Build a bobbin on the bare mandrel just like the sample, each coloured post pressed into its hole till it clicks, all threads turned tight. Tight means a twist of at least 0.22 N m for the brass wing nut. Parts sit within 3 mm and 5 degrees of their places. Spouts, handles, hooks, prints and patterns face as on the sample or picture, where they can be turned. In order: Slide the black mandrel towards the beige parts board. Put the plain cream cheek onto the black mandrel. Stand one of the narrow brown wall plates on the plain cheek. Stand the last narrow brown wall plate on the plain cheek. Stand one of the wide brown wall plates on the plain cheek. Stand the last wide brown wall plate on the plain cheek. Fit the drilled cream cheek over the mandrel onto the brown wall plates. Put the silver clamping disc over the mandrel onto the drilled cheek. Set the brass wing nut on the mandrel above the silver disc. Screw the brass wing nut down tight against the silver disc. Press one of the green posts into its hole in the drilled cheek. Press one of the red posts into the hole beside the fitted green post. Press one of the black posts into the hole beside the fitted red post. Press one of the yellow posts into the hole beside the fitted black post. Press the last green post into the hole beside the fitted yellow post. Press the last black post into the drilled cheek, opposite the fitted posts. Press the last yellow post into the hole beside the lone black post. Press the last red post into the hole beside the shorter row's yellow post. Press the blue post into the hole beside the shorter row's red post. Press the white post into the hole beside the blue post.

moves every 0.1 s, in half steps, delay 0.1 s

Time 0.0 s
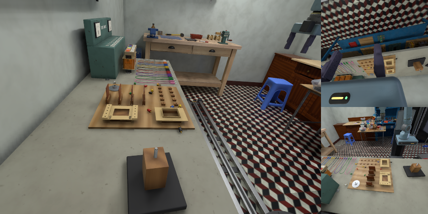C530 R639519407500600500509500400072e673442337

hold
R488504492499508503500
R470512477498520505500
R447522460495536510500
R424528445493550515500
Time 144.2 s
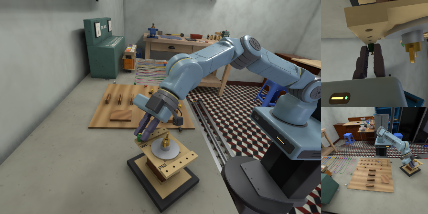C530 R495566321453568444576499435017e581524403

hold
hold
hold
R499482503
R500464506
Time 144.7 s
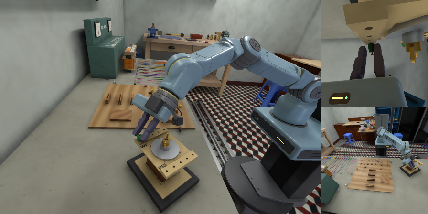C530 R495566322454569444576499435016e581524402

R499464526
R499482549502500499500
R496504576
R495512600504498499500
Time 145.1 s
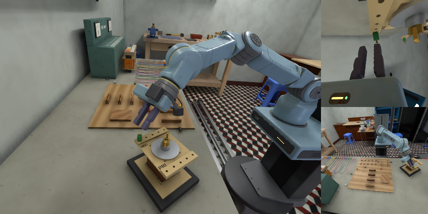C530 R494561327454570445576499435016e582520406

R494518615505498496500
R495520619e503498595
R494518622503500497500e505506594
R493520624505500496500
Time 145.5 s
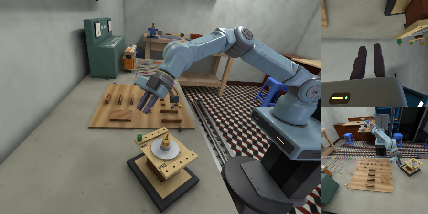C530 R493564351455572446577500436016e582518426

R493520620505498496500
R494520622503498497500
R494520622503500497500
R494520622503500497500
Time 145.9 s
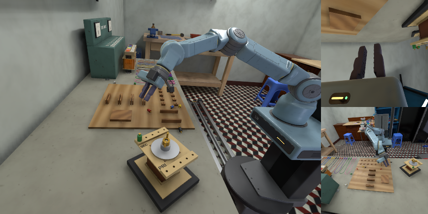C530 R492568378458574448577500436016e584520444

R493518620503498497500
R492520622505498496500e512528555
R494520622505500496500e512528551
R494520622503500497500e510530545
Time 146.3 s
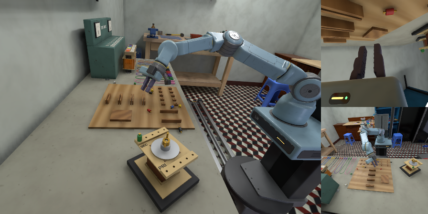C530 R490572406460577450577500437016e588524458

R492518622504500499500e509528537
R493520624506500498500e504532528
R493520620505498496500
R494520615503498497500
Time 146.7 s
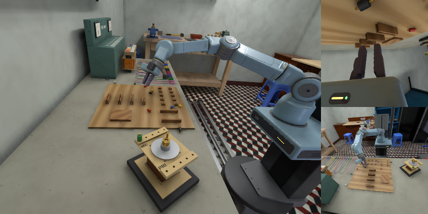C530 R489577433461579453577500437016e590531466

R494514598504500499500
R495512579504500499500
R496520546
R499526520
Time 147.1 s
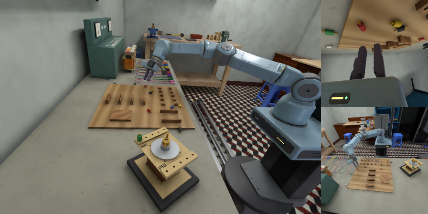C530 R488580455463581455578500437016e587539465

R500516506
hold
hold
R500500500
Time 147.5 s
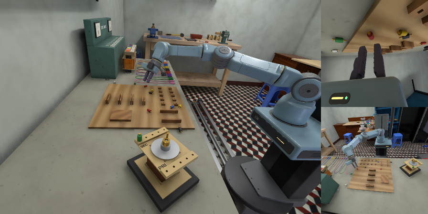C530 R488584458463581455578500437016e586542465

R500502500
R501512497
R501522497
R501524497
R502520499
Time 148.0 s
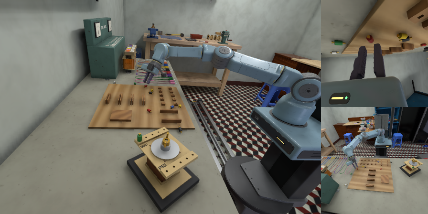C530 R488586458463581455578500437016e587543466

R500518500
R500516500
hold
R500502500
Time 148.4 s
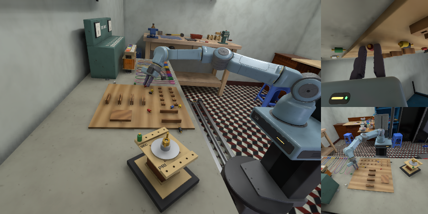C530 R488590457463581455578500437016e587544467

R500502500502502499484
hold
R500502500500500500500
hold
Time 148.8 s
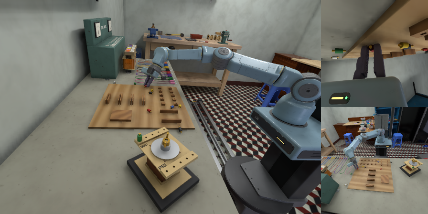C530 R488590457463582456577501437011e587544467

hold
hold
hold
hold
R500484496499502498500
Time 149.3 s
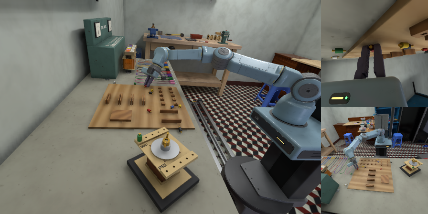C530 R488590458463581455578501437010e587544467

R500468489496506495500
R502466465490516491500
R504476441482530485500
R505476417473544478500
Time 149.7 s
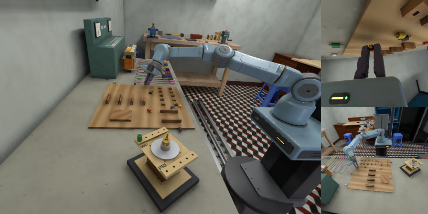C530 R488585454463581455573495432010e588540467

R505474400468554471500e509436484
R507476386464560466500e501418457
R509474386461560465500e499426451
R508474384461562463500
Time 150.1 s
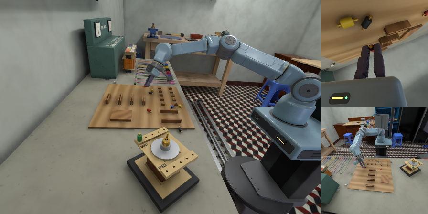C530 R489580433461578451539465415010e589527463

R507474386461560463500
R507474382458560462500
R509474381458558460500
R507474382459556460500
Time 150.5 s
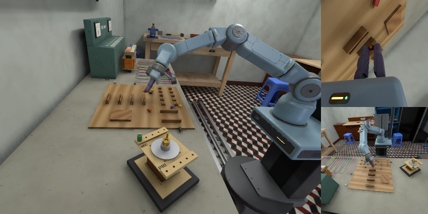C530 R491575407458573446486436425010e589515452

R507474382459556460500
R507472380457556458500
R508474384457554458500
R507474382456552457500
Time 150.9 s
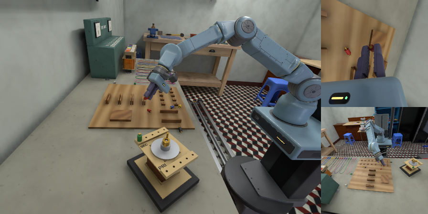C530 R493569381456568441440429463010e588508436

R507474382456552457500
R507472382455552455500
R509472381455550455500
R507476386457548454500
